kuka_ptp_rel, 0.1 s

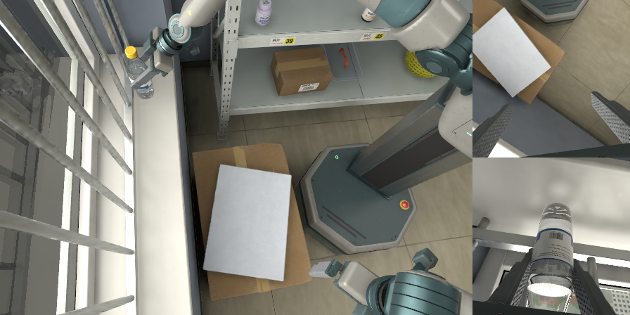R joints -24 111 -38 82 16 -7 129, 447 -917 882, 47 -47 -75, 70 71 0, 58. L joints 100 -2 -91 73 -80 92 -105, 615 -124 1045, 0 0 -100, 0 100 0, 128. Torso joints 701. Camera 752 -365 1722, -32 -16 -93, -61 79 8

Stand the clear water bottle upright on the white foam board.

R: PTP_REL {A1 0.55, A2 0.92, A3 -0.72, A4 0.62, A5 0.29, A6 -0.16, A7 0.07}
R: GRIP(48.1)
L: PTP_REL {A1 0.00, A2 0.03, A3 0.01, A4 0.05, A5 0.00, A6 -0.01, A7 0.02}
